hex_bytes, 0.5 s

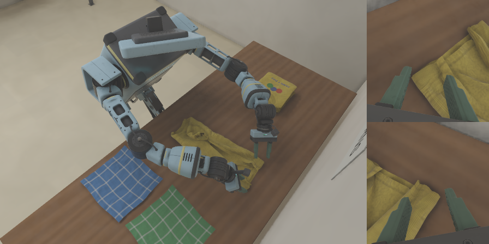R 296 1063 486, 64 77 4, 5 1 -100, 49. L 407 1068 634, 2 77 -64, -100 0 -4, 47. Base. Camera 1903, 3 79 61, 100 -4 0

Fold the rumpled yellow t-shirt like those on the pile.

80380E8127F480D7F59617FE7F780280C7FF7EB930800800800
